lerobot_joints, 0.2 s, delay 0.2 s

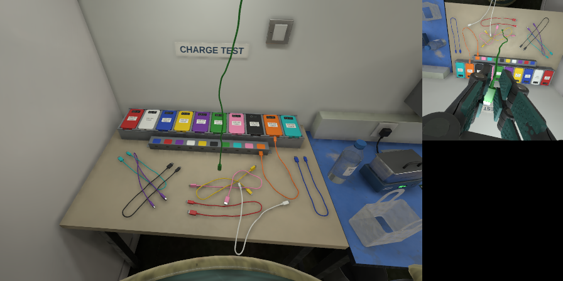R joints 162 36 60 99 -42 -101 79, 541 -158 1509, 13 -7 -99, 46 89 -1, 14. Torso joints 643. Base. Camera 130 -16 1494, 70 -14 -70, -19 -98 0
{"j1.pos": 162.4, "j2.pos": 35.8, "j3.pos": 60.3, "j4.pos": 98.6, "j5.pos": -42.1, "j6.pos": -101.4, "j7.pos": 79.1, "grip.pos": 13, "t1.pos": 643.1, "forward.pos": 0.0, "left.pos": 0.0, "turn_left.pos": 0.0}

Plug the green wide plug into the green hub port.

{"j1.pos": 162.3, "j2.pos": 35.8, "j3.pos": 60.3, "j4.pos": 98.6, "j5.pos": -42.0, "j6.pos": -101.4, "j7.pos": 79.1, "grip.pos": 0, "t1.pos": 643.2, "forward.pos": 0.0, "left.pos": 0.0, "turn_left.pos": 0.0}
